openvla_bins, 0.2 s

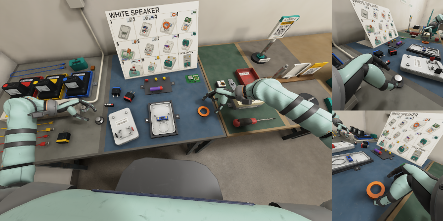R 200 -26 572, -47 66 58, -55 -74 39, 47, tips 12 -1 105, 13 80 105, 5 37 62. L -335 17 554, 66 59 46, -43 80 -42, 22, tips 13 -15 104, 13 -64 105, 6 -36 62. Base. Head 4 54. Camera 539, -1 -47 -88

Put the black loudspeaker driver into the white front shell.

128 128 128 128 128 128 147 128 128 128 128 128 128 128 128 128 138 137 136 130 127 129 70 128 128 128 128 128 128 128 128 128 128 128 128 128 128
